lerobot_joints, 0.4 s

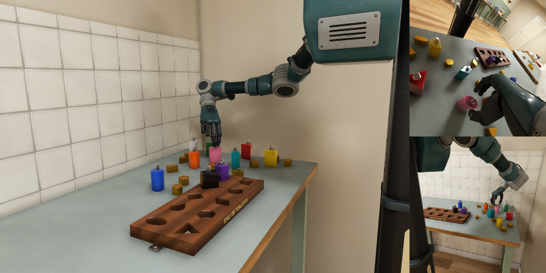R joints 45 39 -40 60 85 -104 -117, 512 -268 85, 1 1 -100, -61 80 0, 40, tips 15 19 124, 24 75 125, 6 74 125, -10 41 66, -22 39 60. Torso joints 844. Base. Camera -19 734 316, 49 -85 -18, -87 -49 -3
{"j1.pos": 44.9, "j2.pos": 38.5, "j3.pos": -40.2, "j4.pos": 60.4, "j5.pos": 85.4, "j6.pos": -104.2, "j7.pos": -116.7, "grip.pos": 42, "thumb_x.pos": 14.6, "thumb_y.pos": 19.0, "thumb_z.pos": 124.2, "index_x.pos": 24.2, "index_y.pos": 74.7, "index_z.pos": 125.1, "middle_x.pos": 6.2, "middle_y.pos": 74.3, "middle_z.pos": 125.1, "ring_x.pos": -10.2, "ring_y.pos": 40.5, "ring_z.pos": 66.2, "little_x.pos": -21.5, "little_y.pos": 38.7, "little_z.pos": 59.6, "t1.pos": 844.3, "forward.pos": 0.0, "left.pos": 0.0, "turn_left.pos": 0.0}

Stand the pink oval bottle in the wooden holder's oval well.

{"j1.pos": 43.9, "j2.pos": 36.5, "j3.pos": -41.2, "j4.pos": 55.4, "j5.pos": 83.4, "j6.pos": -101.3, "j7.pos": -120.1, "grip.pos": 20, "thumb_x.pos": 14.6, "thumb_y.pos": 31.5, "thumb_z.pos": 124.2, "index_x.pos": 24.2, "index_y.pos": 63.3, "index_z.pos": 125.1, "middle_x.pos": 6.2, "middle_y.pos": 61.7, "middle_z.pos": 125.1, "ring_x.pos": -10.2, "ring_y.pos": 40.6, "ring_z.pos": 66.4, "little_x.pos": -21.3, "little_y.pos": 38.8, "little_z.pos": 60.0, "t1.pos": 844.4, "forward.pos": 0.0, "left.pos": 0.0, "turn_left.pos": 0.0}
